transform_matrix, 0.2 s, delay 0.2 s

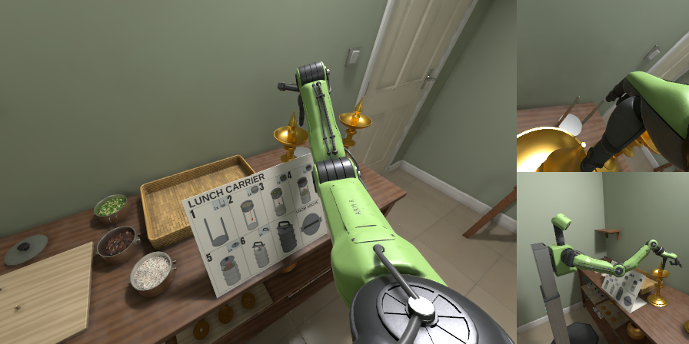R 637 -589 321, 14 -18 -97, 62 -75 23, 69, tips 15 -10 124, 15 104 124, 7 43 74, -10 40 66. Base. Head -33 40. Camera 121 -48 641, 64 -42 -64, -55 -84 0
matrix: 0.769 0.623 0.145 0.637 0.640 -0.747 -0.181 -0.589 -0.005 0.232 -0.973 0.321; gripper: 0.069; thumb: 0.015 -0.010 0.124; index: 0.015 0.104 0.124; middle: 0.007 0.043 0.074; ring: -0.010 0.040 0.066
base: 0.000 0.000 0.000
head: -0.577 0.699

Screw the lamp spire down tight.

matrix: 0.745 0.650 0.147 0.634 0.667 -0.724 -0.176 -0.538 -0.008 0.229 -0.973 0.320; thumb: 0.014 -0.010 0.124
base: 0.000 0.000 0.001
